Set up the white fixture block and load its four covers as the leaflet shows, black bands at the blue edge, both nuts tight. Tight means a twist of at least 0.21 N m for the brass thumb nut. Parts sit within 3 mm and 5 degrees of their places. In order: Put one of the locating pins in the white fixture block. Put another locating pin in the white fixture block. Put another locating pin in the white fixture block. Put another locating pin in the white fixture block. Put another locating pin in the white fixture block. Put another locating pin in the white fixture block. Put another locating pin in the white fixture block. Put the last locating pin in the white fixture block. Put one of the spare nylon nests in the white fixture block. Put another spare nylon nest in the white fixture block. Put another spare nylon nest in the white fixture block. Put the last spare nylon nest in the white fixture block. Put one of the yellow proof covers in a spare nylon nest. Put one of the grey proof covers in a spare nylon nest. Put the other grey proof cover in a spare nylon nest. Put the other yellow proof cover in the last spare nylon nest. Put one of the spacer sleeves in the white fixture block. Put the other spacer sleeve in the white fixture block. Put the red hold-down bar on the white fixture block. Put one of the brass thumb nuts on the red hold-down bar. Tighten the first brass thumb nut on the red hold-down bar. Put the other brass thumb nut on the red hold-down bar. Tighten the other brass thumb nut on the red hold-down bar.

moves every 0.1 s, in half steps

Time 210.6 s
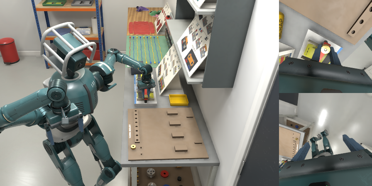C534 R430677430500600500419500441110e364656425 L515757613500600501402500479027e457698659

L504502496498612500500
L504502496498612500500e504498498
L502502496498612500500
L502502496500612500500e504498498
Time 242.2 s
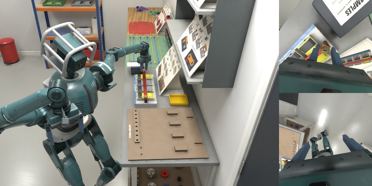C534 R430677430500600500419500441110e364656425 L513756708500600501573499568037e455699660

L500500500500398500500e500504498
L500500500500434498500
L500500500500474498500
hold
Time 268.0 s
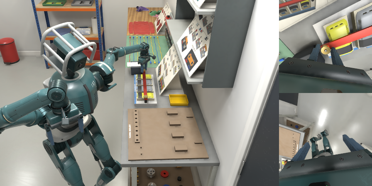C534 R430677430500600500419500441110e364656425 L513758708500600501449501414037e455698660

L500500500500392498500
L500500502500390500500e502500498
L500500502500414500500
L500500500500456500500
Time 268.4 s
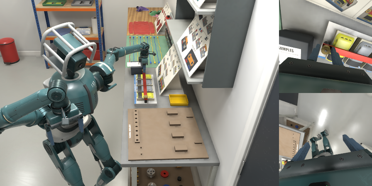C534 R430677430500600500419500441110e364657425 L513758708499600501514501401037e456698660

hold
hold
L500500500500500500463
hold
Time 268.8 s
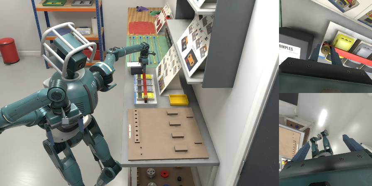C534 R430677430500600500419500441110e364657425 L513758708499600501515501401034e455698660

hold
hold
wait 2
L500500502500522500500
L500500502500560500500
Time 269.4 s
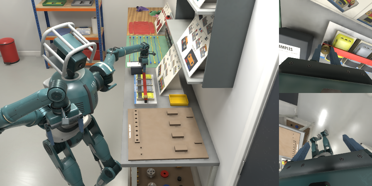C534 R430677430500600500419500441110e364657425 L513758708499600501511501401027e455698660

L500500502500590500500e498502500
L500500502500602500500
L500500502500602502500
L500500502500602502500e500502498
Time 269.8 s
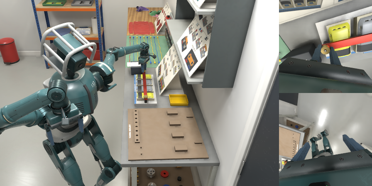C534 R430677430500600500419500441110e364657425 L513758708500600501447501415027e455698660

L500500502500604502500
L502500504500602502500
L502500504500592502500
L502500504502578502500
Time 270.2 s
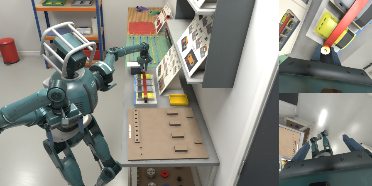C534 R430677429500600500419500441110e364656425 L512758707500600501407500462027e455698660

L502500504502560500500e498504500
L502500504500544500500
L502500500500528500500
hold
